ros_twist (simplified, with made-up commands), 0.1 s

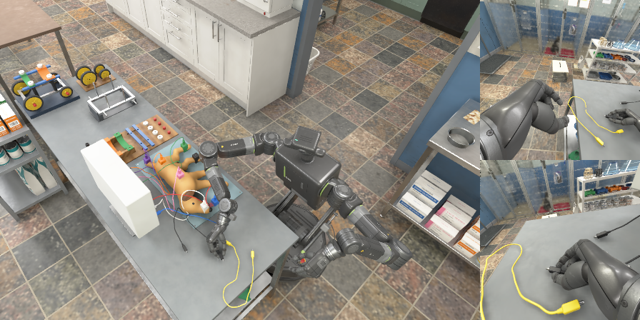R 612 4 14, 21 68 -71, 95 -30 -1, 3, tips 16 33 125, 16 59 126, 6 44 74, -10 40 66, -21 40 60. L 500 300 253, 24 -63 -74, -94 -34 -1, 15, tips 15 -26 124, 15 -68 126, 6 -43 74, -10 -40 66, -21 -39 59. Base. Camera 1034 494 1446, -47 -45 -76, -73 68 5

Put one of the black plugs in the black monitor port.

right_twist: {linear: {x: 0.000, y: 0.002, z: 0.011}, angular: {x: 0.00, y: 0.00, z: 0.00}}
right_gripper: {position: 0.000}
right_thumb: {thumb_x: 0.011, thumb_y: 0.005, thumb_z: -0.008}
right_index: {index_x: 0.011, index_y: -0.005, index_z: -0.008}
right_middle: {middle_x: 0.000, middle_y: 0.000, middle_z: 0.000}
right_ring: {ring_x: 0.000, ring_y: 0.000, ring_z: 0.000}
right_little: {little_x: 0.000, little_y: 0.000, little_z: 0.000}
left_twist: {linear: {x: 0.000, y: 0.000, z: 0.000}, angular: {x: 0.00, y: 0.00, z: 0.00}}
left_gripper: {position: 0.015}
left_thumb: {thumb_x: 0.000, thumb_y: 0.000, thumb_z: 0.000}
left_index: {index_x: 0.000, index_y: 0.000, index_z: 0.000}
left_middle: {middle_x: 0.000, middle_y: 0.000, middle_z: 0.000}
left_ring: {ring_x: 0.000, ring_y: 0.000, ring_z: 0.000}
left_little: {little_x: 0.000, little_y: 0.000, little_z: 0.000}
cmd_vel: {linear: {x: 0.000, y: 0.000}, angular: {z: 0.00}}
